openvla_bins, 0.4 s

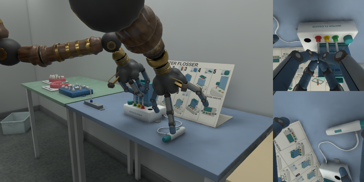R 175 63 831, 43 76 49, -86 16 49, 185, tips 0 -103 179, 141 0 162, 0 102 179, -146 0 158. L 23 5 973, 44 71 55, -90 36 25, 8, tips 0 14 178, 15 -1 179, 0 -14 179, -14 -1 179. Base. Camera 365, -1 -97 -23

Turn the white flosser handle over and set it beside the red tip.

133 151 126 102 154 196 202 128 137 128 128 128 128 128 117 128 128 128 128 111 110 120 111 114 121 35 128 135 128 134 128 128 128 120 128 121 128 128 128 128 128
